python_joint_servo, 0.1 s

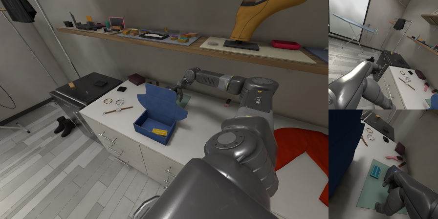R joints 48 87 -55 84 92 -51 -5, 429 -575 930, -11 1 -99, 99 0 -11, 33, tips 14 14 124, 15 79 125, 6 43 74, -10 41 66, -21 39 59. L joints 22 35 5 134 54 -79 79, 445 186 1111, 30 -82 -48, -93 -36 3, 96, tips 15 12 123, 21 -106 124, 4 -106 125, -13 -107 122, -28 -104 102. Torso joints 316. Base. Head -46 43. Camera 61 -62 1412, 50 -53 -69, -71 -70 2
right.servo_j([0.842, 1.520, -0.965, 1.462, 1.601, -0.886, -0.084])
right.gripper.move(0.033)
right.move_thumb(0.014, 0.014, 0.124)
right.move_index(0.015, 0.079, 0.125)
right.move_middle(0.006, 0.043, 0.074)
right.move_ring(-0.010, 0.041, 0.066)
right.move_little(-0.021, 0.039, 0.059)
left.servo_j([0.382, 0.615, 0.087, 2.338, 0.936, -1.372, 1.370])
left.gripper.move(0.096)
left.move_thumb(0.015, 0.012, 0.123)
left.move_index(0.021, -0.106, 0.124)
left.move_middle(0.004, -0.106, 0.125)
left.move_ring(-0.013, -0.107, 0.122)
left.move_little(-0.028, -0.104, 0.102)
torso.move(0.316)
base.move(0.000, 0.000, 0.000)
head.move(-0.797, 0.742)

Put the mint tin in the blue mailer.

right.servo_j([0.879, 1.336, -0.945, 1.317, 1.465, -0.873, -0.171])
right.move_middle(0.006, 0.044, 0.074)
left.servo_j([0.382, 0.615, 0.088, 2.338, 0.937, -1.371, 1.369])
